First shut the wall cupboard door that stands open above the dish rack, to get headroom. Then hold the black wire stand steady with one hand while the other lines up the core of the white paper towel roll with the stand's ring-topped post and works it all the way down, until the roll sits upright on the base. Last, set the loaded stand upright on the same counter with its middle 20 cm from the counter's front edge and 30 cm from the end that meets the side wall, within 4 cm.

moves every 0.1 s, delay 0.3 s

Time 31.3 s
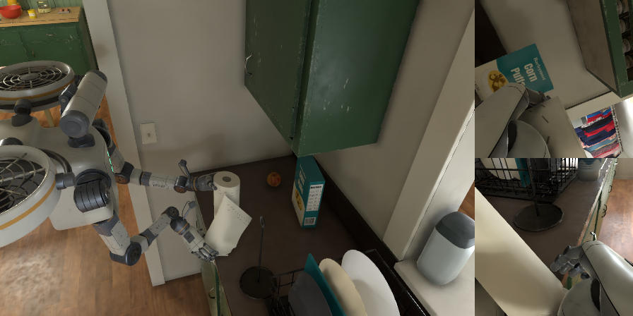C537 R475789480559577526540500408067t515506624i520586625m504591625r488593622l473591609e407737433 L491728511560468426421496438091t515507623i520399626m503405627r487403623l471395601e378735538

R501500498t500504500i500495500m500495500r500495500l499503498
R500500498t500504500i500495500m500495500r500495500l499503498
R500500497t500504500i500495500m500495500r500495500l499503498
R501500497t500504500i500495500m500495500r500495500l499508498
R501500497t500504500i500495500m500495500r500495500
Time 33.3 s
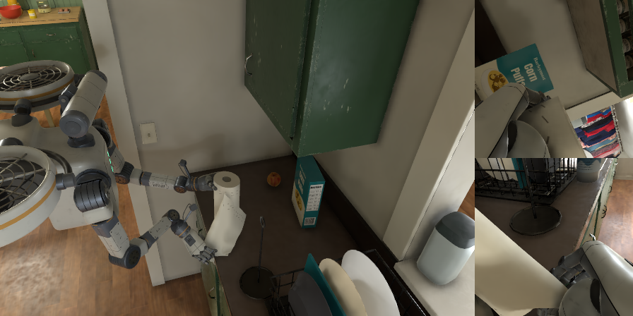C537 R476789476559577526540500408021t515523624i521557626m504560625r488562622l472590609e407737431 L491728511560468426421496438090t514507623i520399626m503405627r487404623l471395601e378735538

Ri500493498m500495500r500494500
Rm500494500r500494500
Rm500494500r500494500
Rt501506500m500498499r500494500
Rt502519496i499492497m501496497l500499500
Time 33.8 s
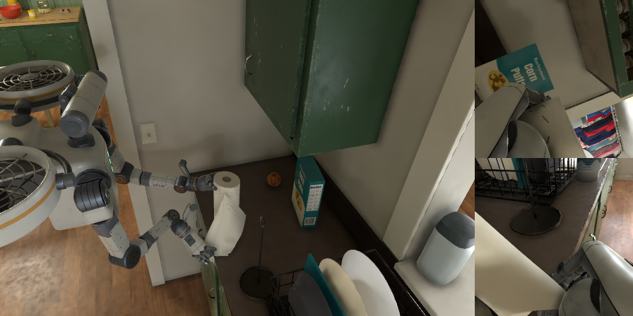C537 R476789476559577526540500408014t515522624i521550625m504553626r488554622l472590609e407737431 L491728511560468426421496438090t514507623i520399626m503405627r487404623l471395601e378735538

Rt503531490i498486493m501493495
Rt503530488i497484492m501491496l500498500
Rm500492497l500498501
Ri498484492l500497501
Rt503525489m501493497
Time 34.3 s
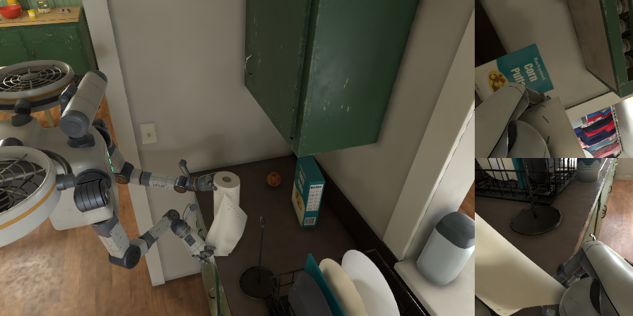C537 R476789476559577526540500408000t516534622i521546624m504546623r488547622l472589609e407737431 L491728511560468426421496438090t514507623i520399626m503405627r487404623l471395601e378735538

Rt503526489l501500500
Rl500501500
hold
Rt503526488l500501500 Lr501503501
hold
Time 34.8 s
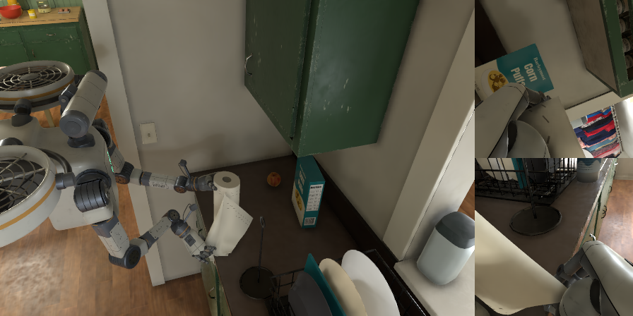C537 R476789476559577526540500408000t516536622i521547624m503543624r488547622l472586610e407737431 L491728511560468426421496438090t514507623i520399626m503405627r487404623l471395601e378735538

hold
Lr500501500
R499500500
R496500500 L498499499
R494501499 L497500498
R494501498 L497500497
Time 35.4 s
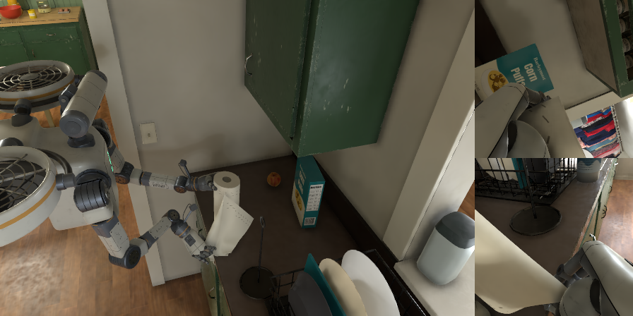C537 R476789476559577526540500408000t516536623i521547625m503544624r488546622l472588610e407737431 L491728511560468426421496438090t514507623i520399626m503405627r487403623l471395601e378735538

R494500498e500499496 L497499497
R494500499 L497499498
R494501499 L497499498
R493501498 L497500498
R493501498 L497500498
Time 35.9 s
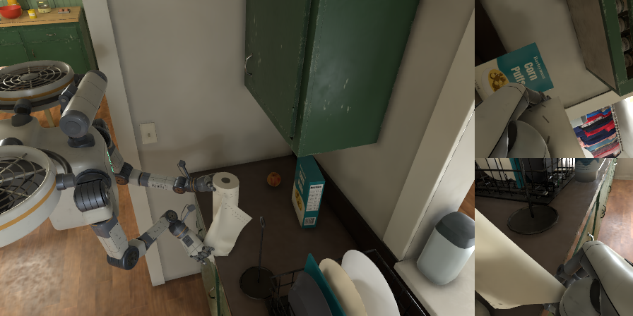C537 R474789476559577526540500408000t516536623i521547625m503543624r488546622l472588610e406737429 L489728510560468426421496438090t514507623i520399626m503405627r487403623l471395601e377735537

R493501499 L497499497
R493500499 L497499497
R493500498 L497499498
R492501498 L496499498
R491501499 L496499498
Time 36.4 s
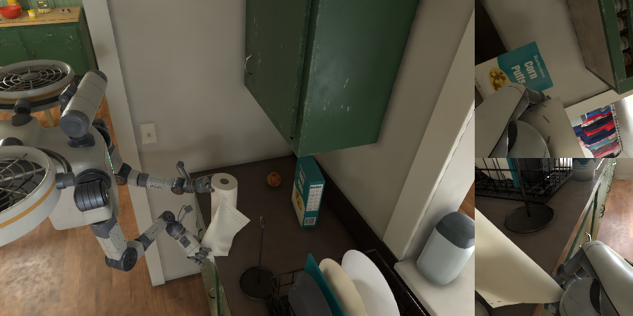C537 R471790475559577526540500408000t516537622i521547625m503543624r488546622l472588610e404737428 L488728508560468426421496438090t514507623i520399626m503405627r487403623l471395601e375736536

R490500500 L496499498
R490500500 L496499498
R489500499 L496499497
R488500499 L496499497
R488500499 L496499498t504479502r500503501
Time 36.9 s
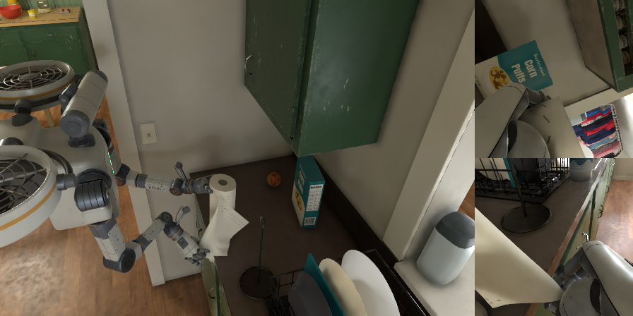C537 R469790474559576525540500408000t516538622i521548625m503544624r488546622l472588610e403737427 L486728507560468426421496438090t514507623i520399626m503405627r487403623l471395601e373736535

R487501500 L496499498
R486501500 L496499498
R486500499 L495499498i498509502r500501500
R486500499i497480490 L495499498
R485501499t502523489 L495499497
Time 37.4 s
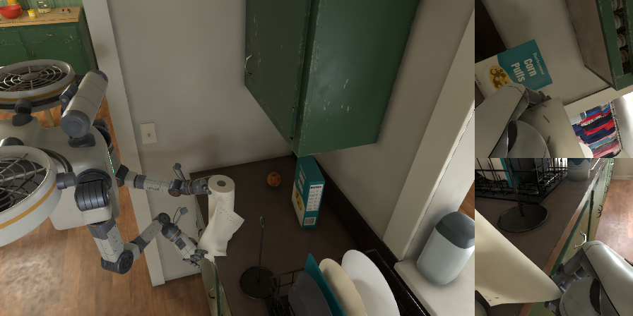C537 R467790473560576525540500408000t516539622i521549625m503544625r488546622l472588610e401737426 L485728506560468426421496438090t514507623i521399626m503405627r487403623l471395601e372736534

R484501499 L496499497
R484501499 L496500498
R484500499 L495500498
R483500498 L495500498
R483500498 L495500498
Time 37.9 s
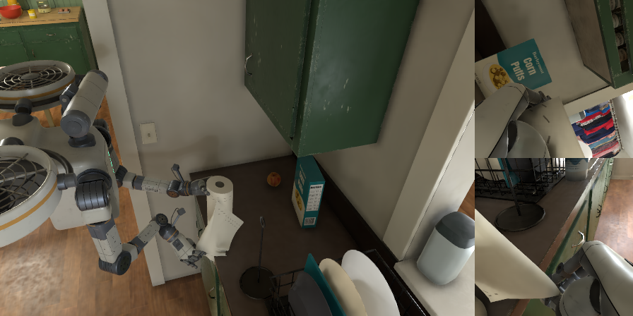C537 R464791472560576526540500408000t517542622i522552626m503543624r488546622l472588610e400737425 L484728504559468426421497438090t513507623i520399626m503405627r487403623l471395601e371736533

hold
hold
hold
Rm501497498
hold
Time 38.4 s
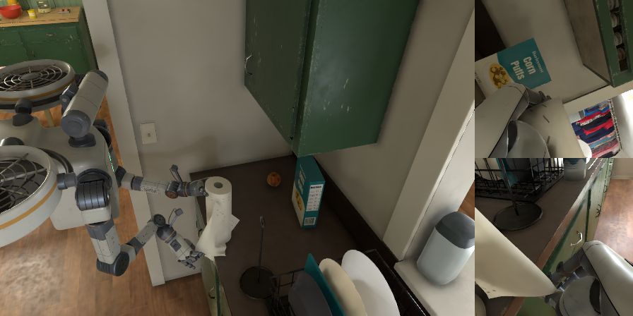C537 R462791472560576526540500408000t518545621i523556627m504541623r488546622l472588610e398737424 L482729503559468426421497438090t513507623i520399626m504405627r487403623l471394601e370737533

hold
Lt506479502
hold
hold
hold
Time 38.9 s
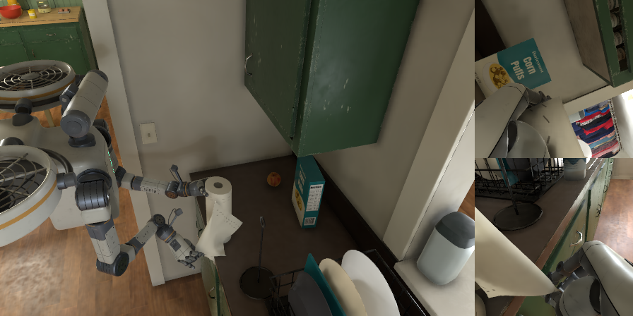C537 R462791472560576526540500408000t518545621i523556627m504541623r488546622l472588610e398737424 L482729503559468426421497438090t513507623i520399626m504405627r487403623l471394601e370737533

hold
hold
hold
hold
hold
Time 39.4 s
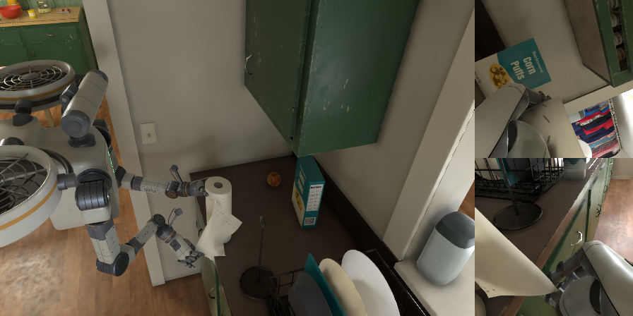C537 R462791472560576526540500408000t518545621i523556627m504541623r488546622l472588610e398737424 L482729503559468426421497438090t514507623i521399626m504405627r487403623l471395601e370737533

hold
hold
hold
hold
hold
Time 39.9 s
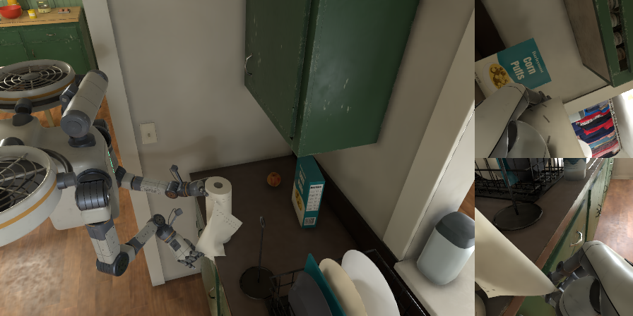C537 R462791472560576526540500408000t518545621i523556627m504541623r488546622l472588610e398737424 L482729503559468426421497438090t514507623i521399626m504405627r487403623l471394601e370737533

hold
hold
hold
hold
hold
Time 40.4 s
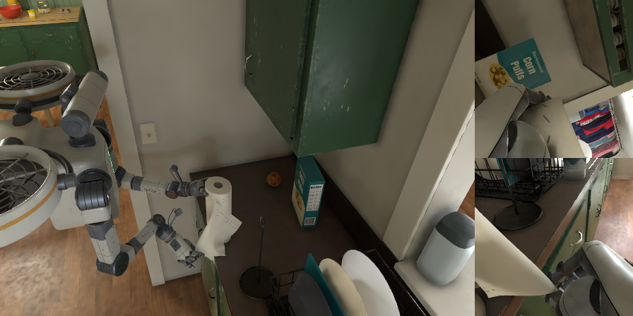C537 R462791472560576526540500408000t518545621i523556627m504541623r488546622l472588610e398737424 L482729503559468426421497438090t514507623i521399626m504405627r487403623l471395601e370737533

hold
hold
hold
hold
hold
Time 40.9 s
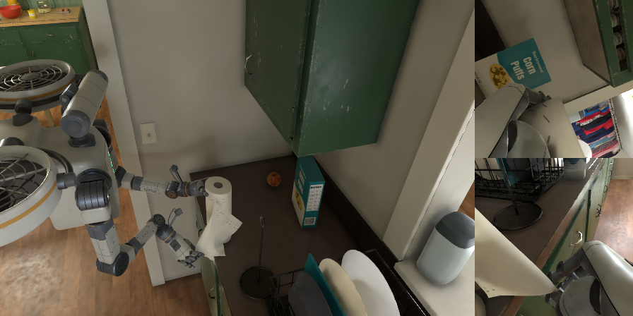C537 R462791472560576526540500408000t518545621i523556627m504541623r488546622l472588610e398737424 L482729503559468426421497438090t514507623i521399626m504405627r487403623l471395601e370737533

hold
hold
hold
hold
hold
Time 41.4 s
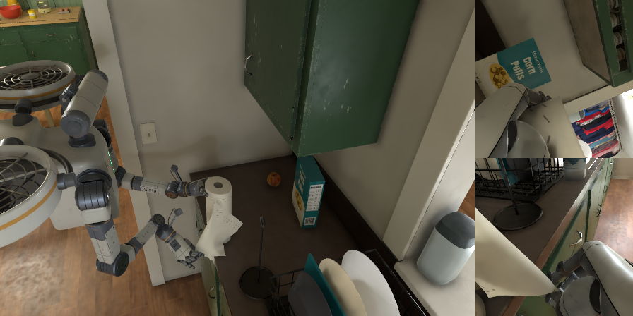C537 R462791472560576526540500408000t518545621i523556627m504541623r488546622l472588610e398737424 L482729503559468426421497438090t514507623i521399626m504405627r487403623l471395601e370737533

hold
hold
hold
hold
hold
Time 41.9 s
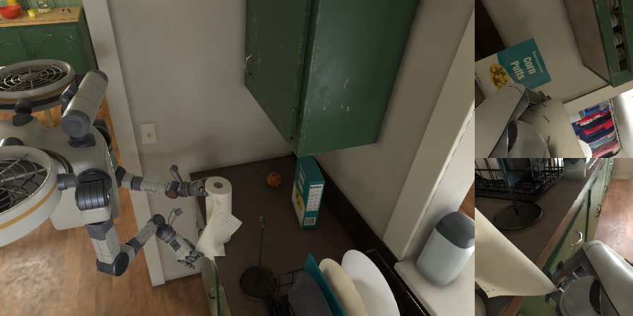C537 R462791472560576526540500408000t518545621i523556627m504541623r488546622l472588610e398737424 L482729503559468426421497438090t514507623i521399626m504405627r487403623l471395601e370737533

hold
hold
R488501499
R487501499 L498499499
R486501498
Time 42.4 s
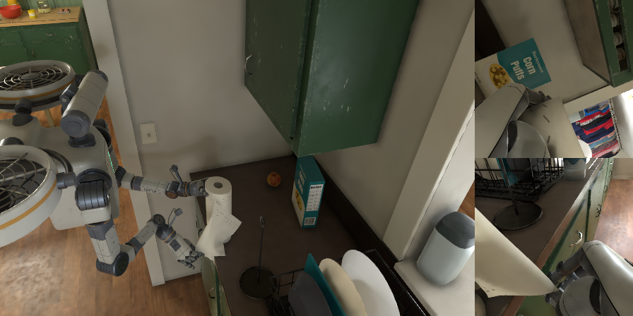C537 R462791472560576526540500408000t518545620i523556627m504541623r488546622l472588610e398737424 L482729503559468426421497438090t514507623i521399626m504405627r487403623l471395601e370737533

R485501498 L497499498
R484501498
R483501498 L497499499
R483501498 L497499499
R483501498 L496499498
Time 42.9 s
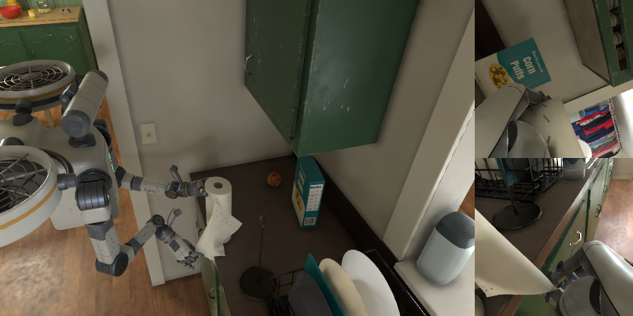C537 R461791471560576526540500408000t518546620i524557628m504541623r488546622l472588610e398737424 L482729503559468426421497438090t514507623i521399626m504404627r487403623l471394601e370737533

R482501497t500515492
R483501497
R484502497 L497499499
R483502497e496500496
R482502497 L497499498
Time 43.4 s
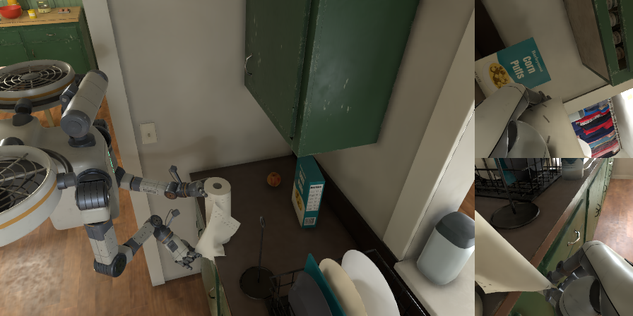C537 R459791471560576526540500409000t519547620i524558628m505539622r488546622l472588610e397737423 L482729502559468426421497438090t514507623i521399626m504404627r487403623l471394601e369737532

R482502497 L497499498t506479502m499514499
R481502496
R481502496 L496499499
R480502496 L496499498
R479502496
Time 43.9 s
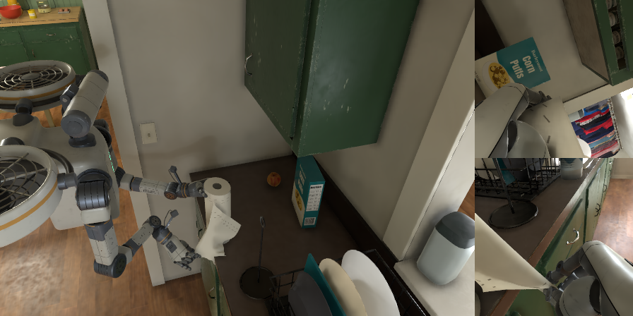C537 R458791471560576526540500409000t519547620i524558628m505539622r488546622l472588610e397737422 L481729502559468426421498438090t513507623i521399626m504404627r487403623l471394601e369737532

R479502496 L497499498
R498499500500500500500 L497498500500500500500
R504498501500500500500 L498499500499500501500
L500498500498500501500
hold
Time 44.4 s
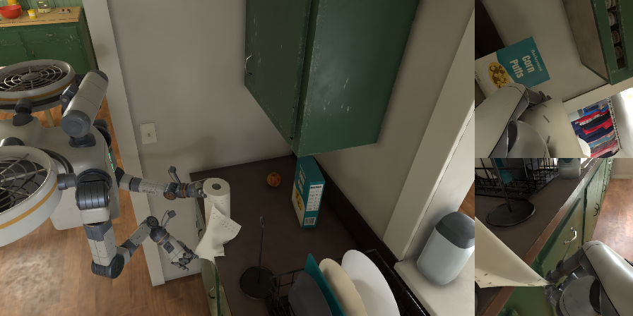C537 R457791470560575527541500409000t518548620i524558628m505538621r488546622l472588610e396737422 L480729501559468426421498438090t514507623i520399626m503405627r487403623l471394601e368737532

hold
L499499500499500502500
hold
hold
hold
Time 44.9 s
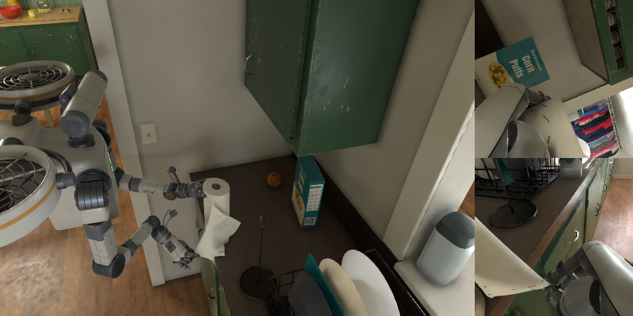C537 R457791471560576527541500409000t517547620i523557627m505538621r488546622l472588610e396737422 L480729501559468426421497438090t514507623i520399626m503405627r487403623l471394601e368737531

hold
hold
hold
hold
R494501499499501502500 L500499500498500502500
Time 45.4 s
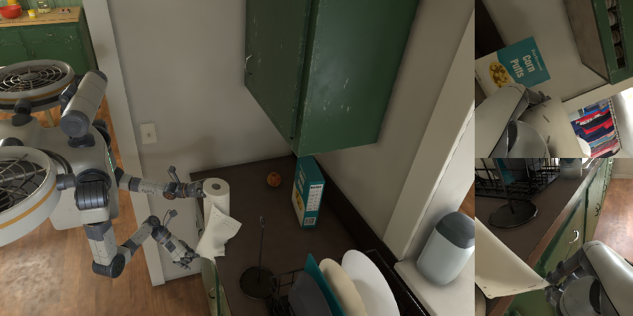C537 R457791471560576527541500409000t517547620i523557627m505538621r488546622l472588610e396737422 L480729501559468426421497438090t514507623i520399626m503405627r487403623l471394601e368737532

R492501499
R491501498 L499500500
R489500497
R488501497
R487501497
hold
R488501498
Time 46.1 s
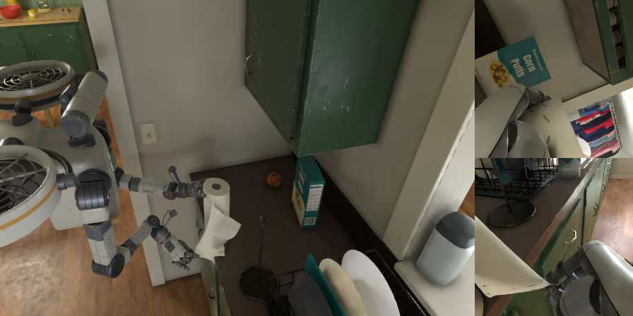C537 R456791470559576526540500408000t517547620i524557628m505538621r488546622l472588610e395737422 L481729501559468426421496438090t513507623i520399626m503405627r487403623l471394601e368737532

hold
hold
hold
hold
hold
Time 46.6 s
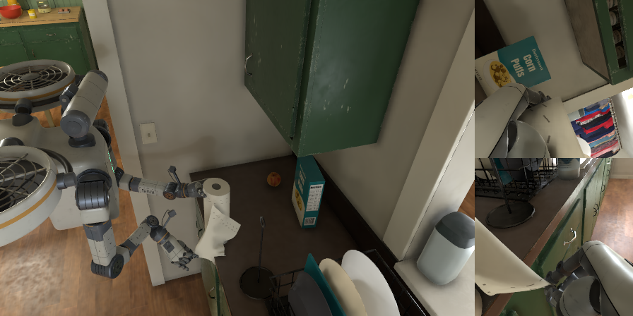C537 R456791470560576526540500408000t518547620i524557628m505538621r488546622l472588610e395737422 L481729501559468426421496438090t514507623i520399626m503405627r487403623l471394601e368737532

R488501498
R486501497
R485501497
R485501497
R484501497
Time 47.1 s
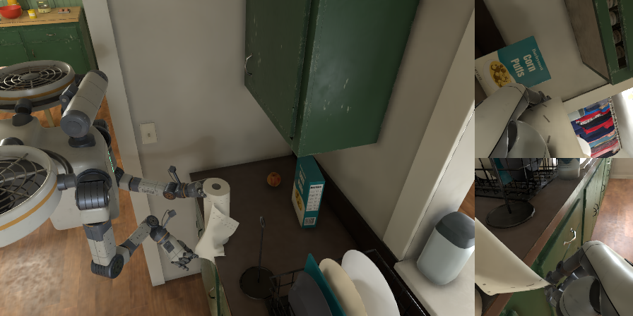C537 R456791470560576526540500408000t518547620i524557628m505538621r488546622l472588610e395737421 L481729501559468426421496438090t514507623i520399626m503405627r487403623l471394601e368737532

R484502496
hold
R486501497499500501500
Lt504479502m501514499
hold
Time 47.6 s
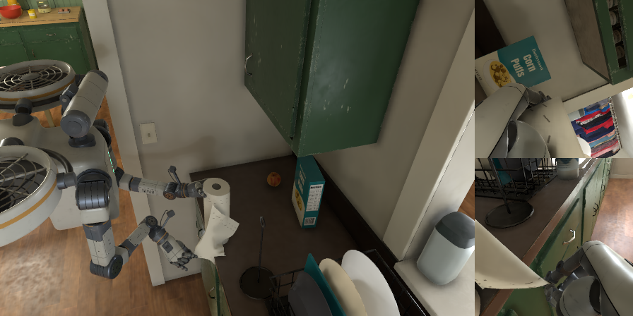C537 R454791470560576526540500408000t517548619i524558628m505538621r488546622l472588610e394737421 L481729501559468426421496438090t514507623i520399626m503405627r487403623l471394601e368737532

hold
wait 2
R489502497
R487502497
R486502497
R486502496
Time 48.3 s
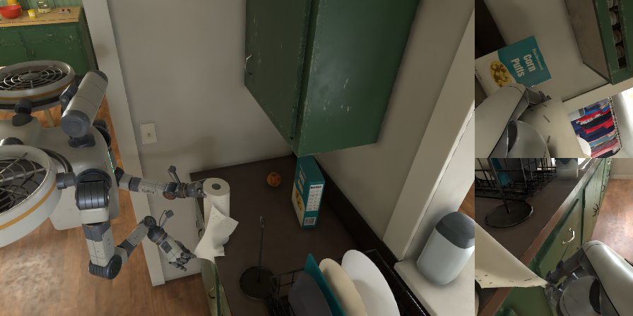C537 R454791470560575526540500408000t517548619i524558628m505538621r488546622l472588610e394737421 L480729501559468426421496438090t514507623i520399626m504405627r487403623l471394601e368737532

R485502496
R484501496
hold
hold
hold
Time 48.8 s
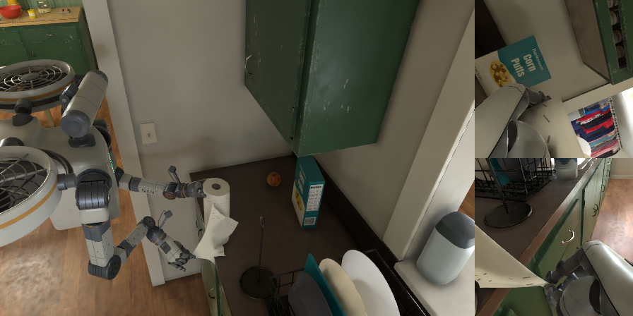C537 R453791469560575527540500408000t517548619i524558628m505538621r488546622l472588610e393737420 L481729501559468426421496438090t514507623i520399626m504405627r487403623l471394601e368737532

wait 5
R485502496
R484502496
R484502496
R484502496
R484502496
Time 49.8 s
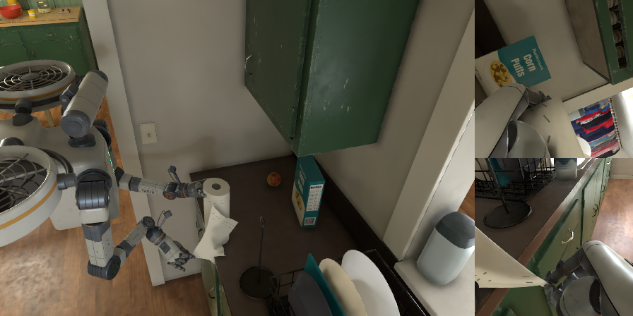C537 R452791469560575527540500409000t517548619i524558628m505538621r488546622l472588610e393737420 L481729501559468426421496439090t514507623i520399626m504405627r487403623l471394601e368737532

R484502496
hold
hold
hold
hold
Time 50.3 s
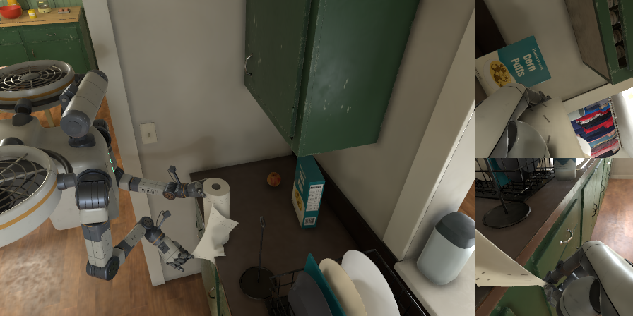C537 R451790469560575527540500409000t517548619i524558628m505538621r488546622l472588610e392737420 L480729501559468426421496439090t514507623i520399626m504405627r487403623l471394601e368737532

hold
hold
hold
hold
hold
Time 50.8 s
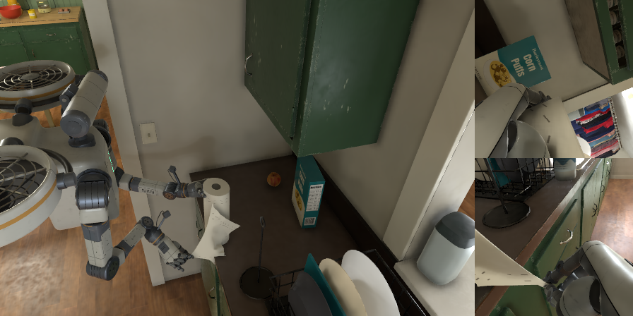C537 R451790469560575527540500409000t517548619i524558628m505538621r488546622l472588610e392737420 L480729501559468426421496439090t514507623i520399626m504405627r487403623l471394601e368737532

hold
hold
R489501489
R490500482
R492499479
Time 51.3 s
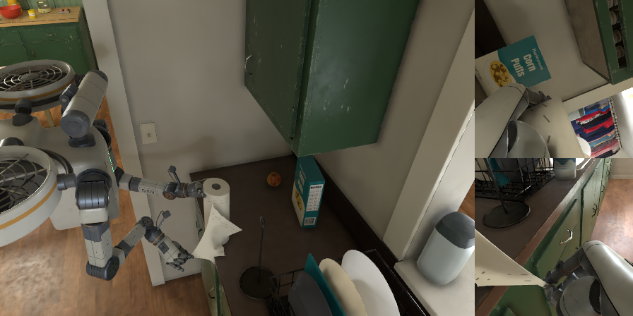C537 R451790469560575527540500409000t517548619i524558628m505538621r488546622l472588610e392737420 L480729501559468426421496439090t514507623i520399626m504405627r487403623l471394601e368737532

R494499478
R496498477e501494480
R497498477
R499498477
R500498478
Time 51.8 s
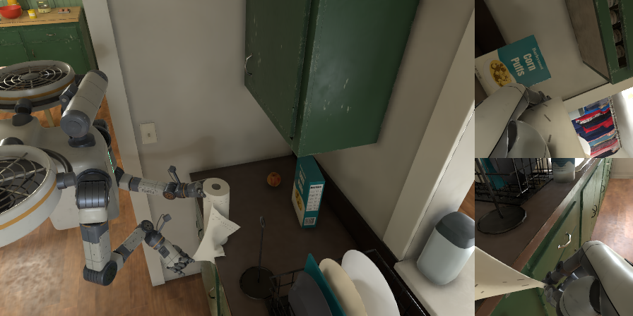C537 R453789462560575527541501409000t517547620i524556627m505538621r488546622l472588610e392735414 L480729501559468426421496439090t515507623i520399626m504405627r487403623l471394601e368737532

R502498477
R504498477
R506498478 Lt501478502m501511499r501500499
R506497480t502519490
R502498484 L500499502
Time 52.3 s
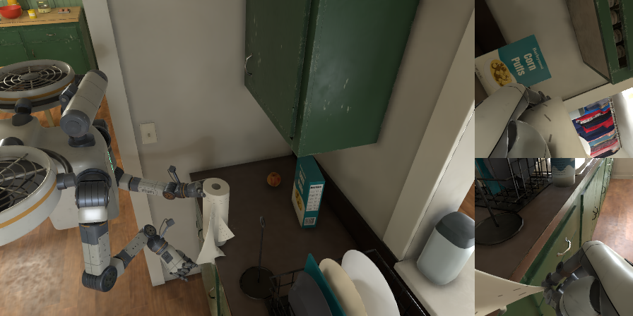C537 R458787455559576528541501409000t517544621i523554627m505537620r488546622l472588610e394733407 L480729501559468426421495439090t517508623i520399626m503405627r487404623l471394601e368737532

R498500487 Lt500477502i500509502r500502500
hold
Lt498477502r500503500
hold
Lt497478502r500503500
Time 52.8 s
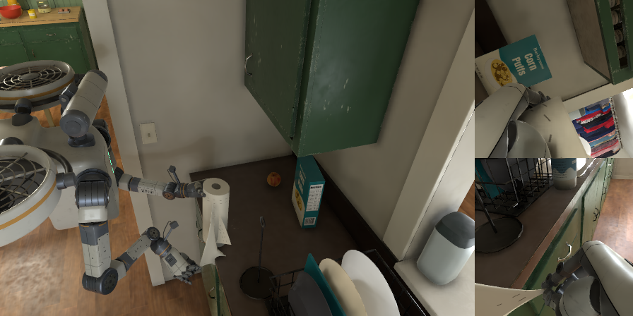C537 R461786452559576528541501409000t517542621i523553626m505537620r488546622l472588610e396732404 L480729501560468426421495439091t517508623i520399626m504406627r488404622l471394601e368737531

hold
hold
R487502497
R479503505e492502505
R476503510e491504509
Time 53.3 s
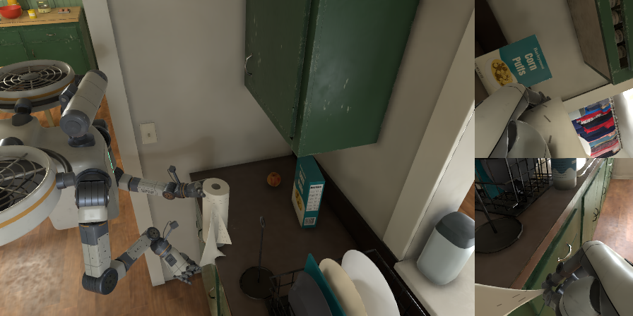C537 R461786451559576528541501409000t517542621i523553626m505537620r488546622l472588610e396732404 L480729501560468426421494439091t516509623i520400626m504406627r488406622l471394601e368737531

R477503513e491505512 Lt497477502i501507502r500503500
R478504516
R480504518
R482503520
R484503523 Lt496478502r500504501
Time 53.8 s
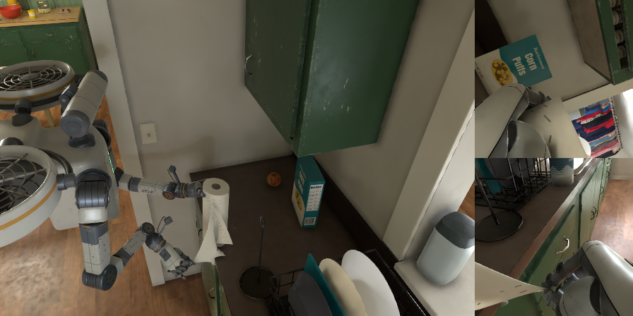C537 R453788460560576527540500409000t517542621i523553627m505537620r488546622l472588610e393735411 L480729501560468426421494439090t516508623i520400626m504406627r488406622l471394601e368737532

R486503525t502519490
R489503526
R492503527
R494503526e504502523
R494502517t502516492
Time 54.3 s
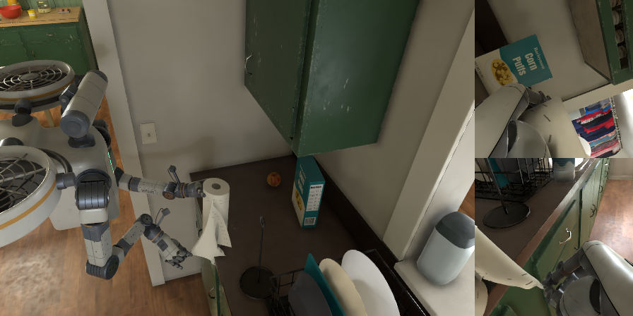C537 R450789473560576526540500408000t517546620i524557627m505538621r488546622l472588610e391737423 L480729501560468426421494439091t516508623i520400626m504406626r488405622l471394601e368737532

Rt502515492
R493500503
hold
hold
R494494497
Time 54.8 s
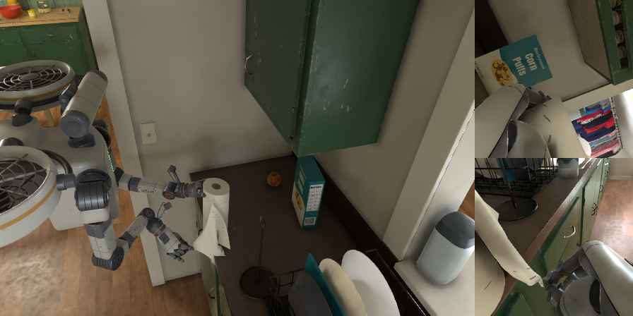C537 R450790479560576525539499408000t516548619i524558628m505539621r488546622l472588610e393738430 L480729501560468426421494439091t516508623i520400626m504406626r488405622l471394601e368737532

R495488492
R497486489
R499485489
R505485488
R508487488
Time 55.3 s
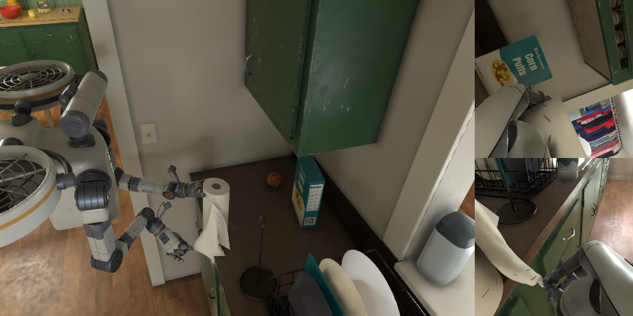C537 R450786477559577526540500408000t516549619i522552626m505539621r488546622l472588610e392737426 L480729501560468426421494438091t515508623i520400626m504405626r488405622l471394601e368737532

R510488489
R510488491500500500500i497481491m500503500r500504500
R511488492
R512489492m500503500e497499497
R512490493t501505497i499484493m500504502l500502499e497499498
